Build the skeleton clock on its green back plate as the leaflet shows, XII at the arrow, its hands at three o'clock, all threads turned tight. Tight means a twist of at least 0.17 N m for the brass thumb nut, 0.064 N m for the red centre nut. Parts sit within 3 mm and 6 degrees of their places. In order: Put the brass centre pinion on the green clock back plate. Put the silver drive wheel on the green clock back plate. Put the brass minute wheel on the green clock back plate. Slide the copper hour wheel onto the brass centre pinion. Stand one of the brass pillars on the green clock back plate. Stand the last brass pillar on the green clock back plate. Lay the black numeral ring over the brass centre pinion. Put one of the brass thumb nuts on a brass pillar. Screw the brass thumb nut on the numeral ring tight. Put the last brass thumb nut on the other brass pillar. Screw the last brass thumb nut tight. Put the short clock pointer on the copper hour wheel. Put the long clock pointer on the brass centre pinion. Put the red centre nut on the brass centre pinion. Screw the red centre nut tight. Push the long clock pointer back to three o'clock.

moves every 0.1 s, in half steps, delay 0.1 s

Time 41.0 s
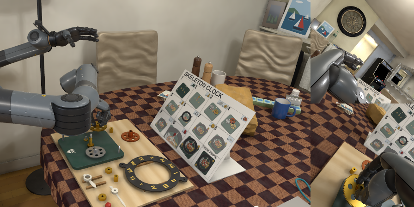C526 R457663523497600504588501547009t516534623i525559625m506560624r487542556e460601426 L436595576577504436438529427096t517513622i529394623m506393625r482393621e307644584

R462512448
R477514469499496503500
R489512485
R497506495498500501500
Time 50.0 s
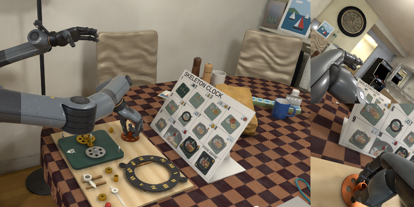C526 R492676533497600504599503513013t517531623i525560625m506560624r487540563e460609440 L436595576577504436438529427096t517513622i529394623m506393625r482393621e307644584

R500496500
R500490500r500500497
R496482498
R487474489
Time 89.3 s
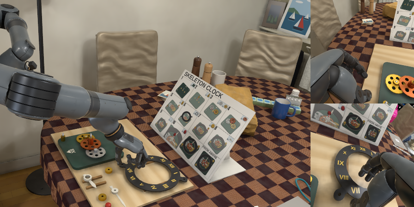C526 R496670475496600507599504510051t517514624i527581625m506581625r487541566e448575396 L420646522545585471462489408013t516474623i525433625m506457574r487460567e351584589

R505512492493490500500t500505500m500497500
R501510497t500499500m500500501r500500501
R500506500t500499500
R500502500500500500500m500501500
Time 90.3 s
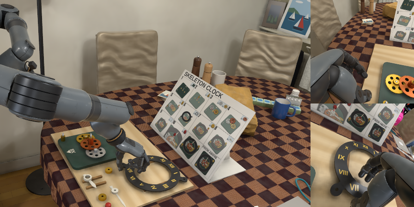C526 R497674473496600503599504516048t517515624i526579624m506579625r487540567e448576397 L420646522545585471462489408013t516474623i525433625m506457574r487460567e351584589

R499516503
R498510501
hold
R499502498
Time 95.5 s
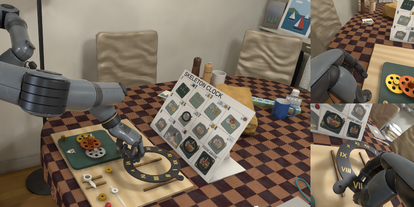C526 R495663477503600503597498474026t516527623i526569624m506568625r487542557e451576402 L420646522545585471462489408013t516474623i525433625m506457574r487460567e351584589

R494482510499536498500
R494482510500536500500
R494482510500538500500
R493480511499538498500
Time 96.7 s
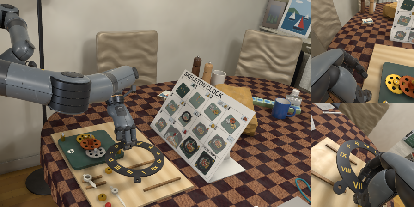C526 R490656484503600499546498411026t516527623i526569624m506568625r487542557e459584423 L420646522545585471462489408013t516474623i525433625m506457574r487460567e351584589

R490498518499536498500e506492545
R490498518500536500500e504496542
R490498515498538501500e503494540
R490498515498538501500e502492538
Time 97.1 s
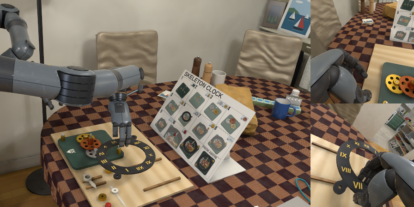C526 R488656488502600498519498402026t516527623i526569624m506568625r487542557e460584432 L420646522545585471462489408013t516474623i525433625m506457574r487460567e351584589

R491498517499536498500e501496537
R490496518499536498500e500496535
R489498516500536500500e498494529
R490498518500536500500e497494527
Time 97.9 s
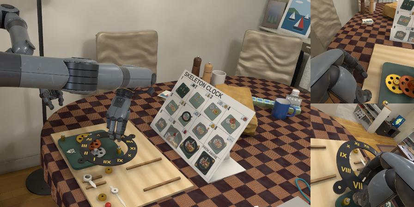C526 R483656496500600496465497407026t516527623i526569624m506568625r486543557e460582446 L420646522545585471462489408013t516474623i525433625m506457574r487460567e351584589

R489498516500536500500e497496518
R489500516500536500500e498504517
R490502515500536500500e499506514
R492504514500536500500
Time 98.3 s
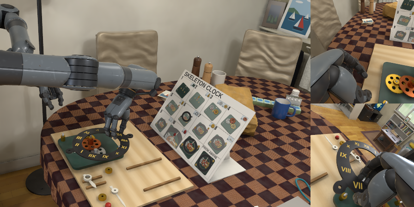C526 R481656499499600496440496420026t517527623i526569624m506568625r486543557e460582450 L420646522545585471462489408013t516474623i525433625m506457574r487460567e351584589

R491510512500536500500
R491512512500536500500
R491512512500536500500
R491512512501538502500
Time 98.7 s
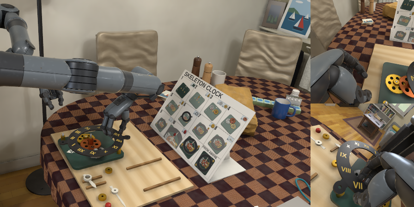C526 R479658502498600496421496439026t517527623i526569624m506569625r486543557e459585451 L420646522545585471462489408013t516474623i525433625m506457574r487460567e351584589

R493512511501538502500
R493512511500536500500
R491514512500534500500
R493514511500534500500
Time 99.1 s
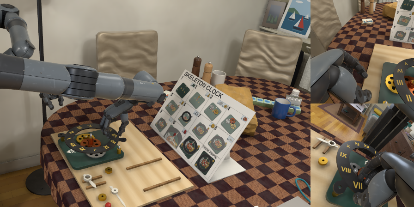C526 R478661505497600497407496464026t517527623i526569624m506569625r486543557e459589450 L420646522545585471462489408013t516474623i525433625m506457574r487460567e351584589

R493516509500528500500
R495516508501522502500
R496514505501512502500
R498508501500506500500t505532488i499482494
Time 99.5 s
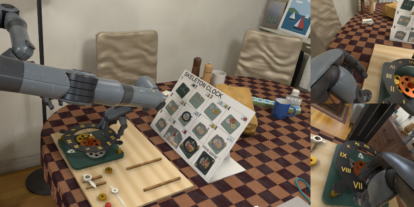C526 R477665507496600497402495483026t517527623i526569624m506568625r486543557e459592448 L420646522545585471462489408013t516474623i525433625m506457574r487460567e351584589

R497504499
R499500498501500502500
hold
R500498500
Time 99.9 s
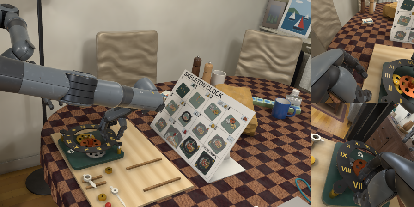C526 R476666507496600497401495484026t517527623i526569624m506568625r486543557e459593448 L420646522545585471462489408013t516474623i525433625m506457574r487460567e351584589

hold
R500500500499498503500
R500504500500496504500
R500506500
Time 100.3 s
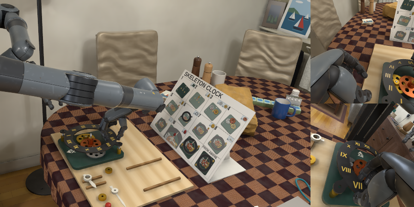C526 R477666507495600497402494483026t517527623i526569624m506568625r486543557e459593448 L420646522545585471462489408013t516474623i525433625m506457574r487460567e351584589

R500508500
R500508500
R499506498
hold
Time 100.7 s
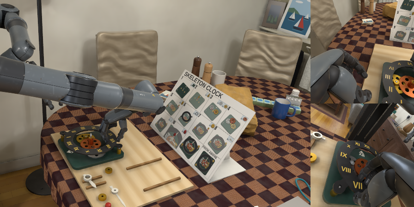C526 R477668507494600498402494482026t517527623i526569624m506568625r486543557e458594450 L420646522545585471462489408013t516474623i525433625m506457574r487460567e351584589

hold
R500498500
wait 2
R500500500
R500504500
R498508501
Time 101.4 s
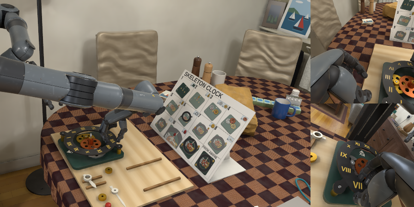C526 R477668507494600498402494482026t517527623i526569624m506568625r486543557e458595450 L420646522545585471462489408013t516474623i525433625m506457574r487460567e351584589

R498510501500500500500
hold
R499504498
hold
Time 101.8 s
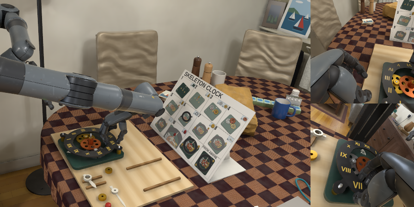C526 R477670507495600498402494482026t517527623i526569624m506568625r486543557e458596450 L420646522545585471462489408013t516474623i525433625m506457574r487460567e351584589

hold
hold
R498500501500500500500t502517496i499491498m500491497
Rt499500500i500499500m500499500
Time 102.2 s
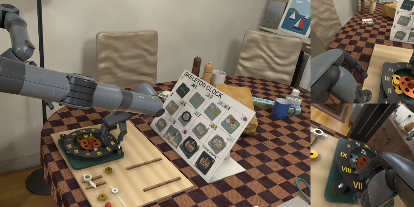C526 R477671507495600498402494482026t517527623i526569624m506568625r486543557e458596450 L420646522545585471462489408013t516474623i525433625m506457574r487460567e351584589

R500498500t500499500i500501500m500501500
Rt500499500i500502500m500502500
Rt500499500i500502500m500502500
Rt500498500i500502500m500502500
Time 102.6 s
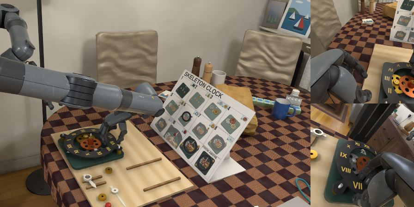C526 R477671507495600498402494482031t517524624i526571625m506571625r486543557e458596450 L420646522545585471462489408013t516474623i525433625m506457574r487460567e351584589

Rt500491499i501507500m500506499r500499504
Rt500493500r500499505
Ri500504500r500499505
Rt500499500i500499500m500501500r500499505
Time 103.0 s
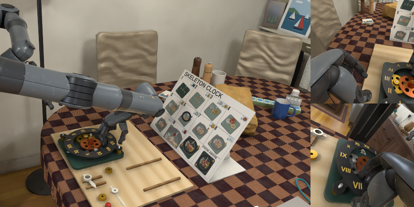C526 R477671507495600498402494482043t517517623i526578625m506576625r487542561e458596450 L420646522545585471462489408013t516474623i525433625m506457574r487460567e351584589

Rr500499504
Ri500499500r500499504
hold
hold
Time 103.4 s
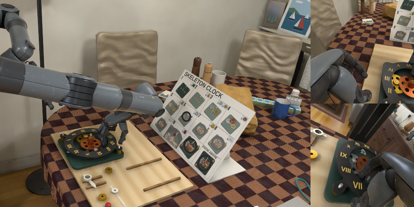C526 R477671507495600498402494482043t517517623i526576625m506577625r487541566e458596450 L420646522545585471462489408013t516474623i525433625m506457574r487460567e351584589

R500494500 L498498508
R499490498500496500500t500507499i500496499m500496499r500500499 L495496519
R498484497500490500500t500502500i500498500m500498500r500499500 L491494540
R499484494500484500500t500504500i500498500m500498500 L487492556
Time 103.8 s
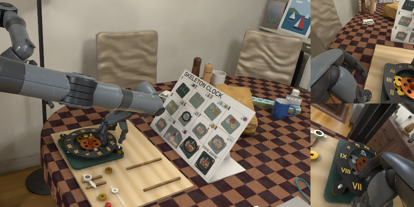C526 R476669507494600498402494480038t517520623i526575624m506575624r487541566e458595450 L419646524545585471461489408013t516474623i525433625m506457574r487460567e349583590

R502484492500476500500t501514498i499493500m500493499r500500498 L482488576
R501486490501468502500t500502500i500499500m500499500r500501500 L480486588
R500490488501466502500t501509499i500495500m500495499r500501498 L479486594
R499492487500464500500t499493501i500503500m500503500r500500502 L478486597
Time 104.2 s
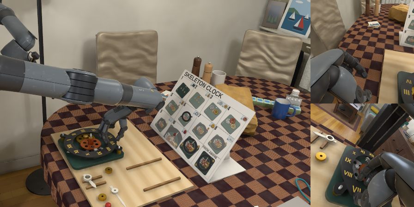C526 R477666505495600498408494461028t517527622i526571624m506571624r487541565e458593451 L416643542545585471462489408013t516474623i525433625m506457574r487460567e331576595

R501492486500464500500 L478486597
R501490486500464500500m500503501 L480486596
R501492486500464500500 L481488590
R499494487500464500500 L481492583
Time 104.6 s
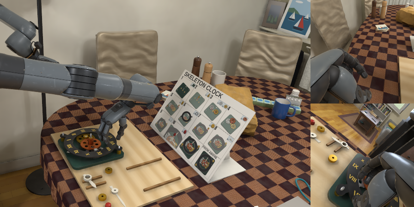C526 R477665502496600497422495438035t516522623i526573624m506573624r487540567e459589451 L411640563545585471462489408013t516474623i525433625m506457574r487460567e309569594

R500494488500466500500 L484498567
R501494486500466500500 L488502551
R502498483499464503500 L494504529
R501498486499464503500 L497506511
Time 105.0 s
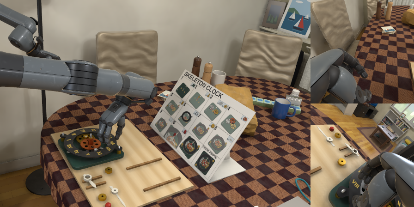C526 R477664499497600497441496419035t516521623i526573624m506573625r487540567e459586450 L408640576545585471461489408013t516474623i525433625m506457574r487460567e298566591

R501500486500464500500 L501504502
R501500486500464500500
R500498484500464500500
R500498484501464502500
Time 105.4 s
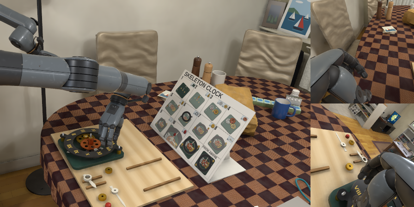C526 R477664496497600497466496406035t516521623i526573624m506573625r487540567e460583448 L408641576545584471462489408013t516474623i525433625m506457574r487460567e297566591

R500500484501466502500
R501500486500464500500
R501500486500464500500
R501500486501464502500
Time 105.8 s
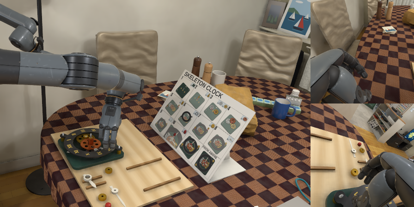C526 R477664492498600497492497400035t516521623i526573624m506573625r487540567e460579445 L408641576545585471462489408013t516474623i525433625m506457574r487460567e297566591

R500500484501464502500
R500500484500464500500
R500498484500466500500
R501498486500466500500
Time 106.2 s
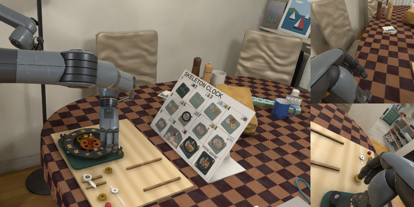C526 R477664489498600498519498402035t516521623i526573624m506573625r487540567e460576440 L408641576545584471462489408013t516474623i525433625m506457574r487460567e297566591

R498500485500464500500
R500500484501464502500
R500500484501464502500
R501500486500464500500e496478477
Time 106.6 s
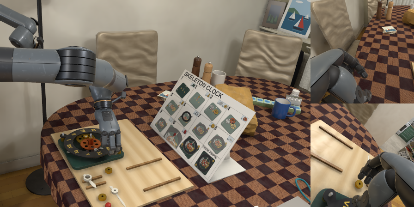C526 R477664486498600498545499411035t516521623i526573624m506573625r487540567e460572435 L408641576545584471462489408013t516474623i525433625m506457574r487460567e297566591

R501500486500464500500
R501498486500466500500
R498502485501464502500
R500504484501464502500
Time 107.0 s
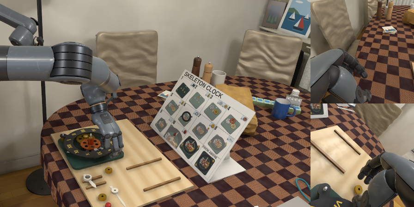C526 R477664482499600498567499426035t516521623i526573624m506573625r487540567e459568429 L408641576545584471462489408013t516474623i525433625m506457574r487460567e297566591

R501506486500464500500
R499506487500464500500
R500508488503466501500
R500510488503466501500
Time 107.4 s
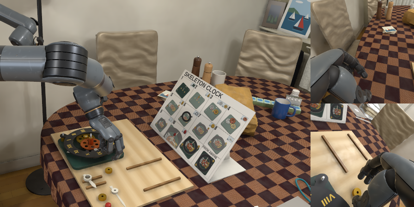C526 R477665479499600499585500447035t516521623i526573624m506573625r487540567e457566422 L408641576545584471462489408013t516474623i525433625m506457574r487460567e297566591

R499510487500464500500
R499510487500464500500
R500510488501464502500
R499510487501466502500
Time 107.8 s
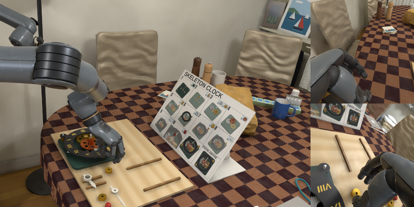C526 R477667477499600500596501472035t516521623i526573624m506573625r487540567e455565414 L408641576545584471462489408013t516474623i525433625m506457574r487460567e297566591

R499510487502466499500
R500512488502466499500
R501514490501472502500
R500514493501480502500
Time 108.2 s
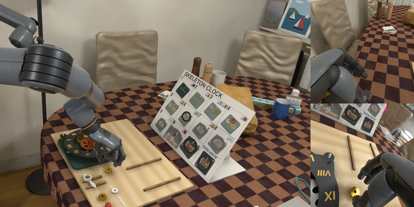C526 R477670474499600500600501497035t516521623i526573624m506573625r487540567e452564407 L408641576545584471462489408013t516474623i525433625m506457574r487460567e297566591

R500512496500488500500
R501510497
R500506500
R500502500
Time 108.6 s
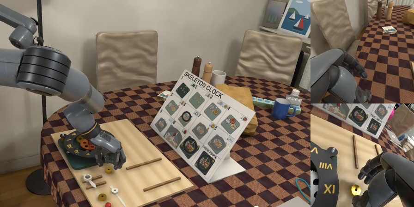C526 R478672474498600500600502505035t516521623i526573624m506573625r487540567e451565405 L408641576545585471462489408013t516474623i525433625m506457574r487460567e297566591

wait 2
R500504500
R500512500
R500518500
R500520500
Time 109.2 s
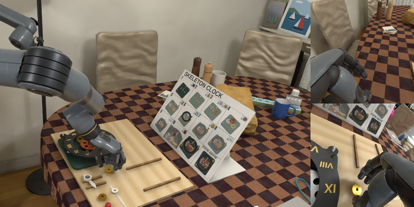C526 R478673474498600501600501504035t516521623i526573624m506573625r487540567e451565405 L408641576545585471462489408013t516474623i525433625m506457574r487460567e297566591

R500518500502500499500
R500510500
R500504500
hold
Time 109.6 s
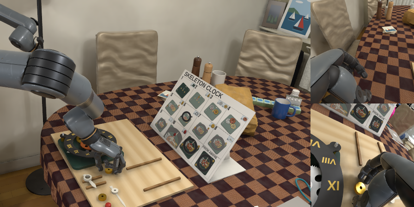C526 R478677474499600501600501505035t516521623i526573624m506573625r487540567e452567407 L408641576545585471462489408013t516474623i525433625m506457574r487460567e297566591

hold
hold
Rt501505500i500496500m500495500
hold
Ri500496500m500495500
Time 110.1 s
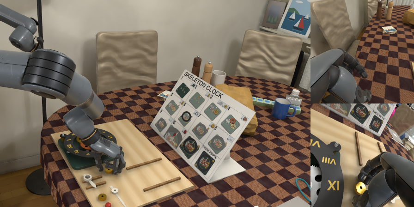C526 R478677474499600501600501504031t517523623i526571624m506571625r487540567e453567407 L408641576545585471462489408013t516474623i525433625m506457574r487460567e297566591

Rt500503500i500496500m500495500
Rt500503500i500496500m500495500
Ri500496500m500495500
Rt500503500i500496500m500495500
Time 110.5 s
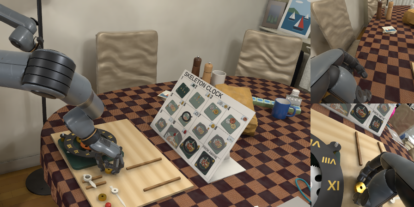C526 R478677474499600501600501504021t517528623i525566624m506564625r487540567e453567407 L408641576545585471462489408013t516474623i525433625m506457574r487460567e297566591

Rt500503500i500496500m500499500
Rt500499500i500498500
Rt500503500i500499500m500497499r500500499
Rt500506498i500498499m500495498r500500497
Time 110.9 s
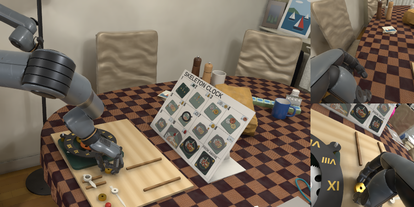C526 R478677474499600501600501504020t517527624i525564625m506563625r487540567e452567407 L408641576545585471462489408013t516474623i525433625m506457574r487460567e297566591

Rt500506499i500499500m500496499
Rt500506499i500498500m500496499r500500497
Ri500497499r500500497
Rr500500497
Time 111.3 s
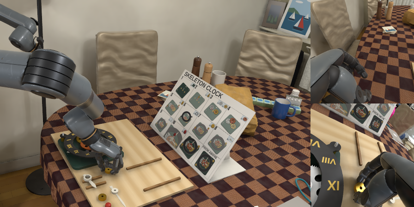C526 R478677474499600501600501504018t517529624i525564625m506562625r487540564e453567407 L408641576545585471462489408013t516474623i525433625m506457574r487460567e297566591

R500498500t501506498r500500497
R500494500t501507498
R500488500r500501498
R497482502500496500500
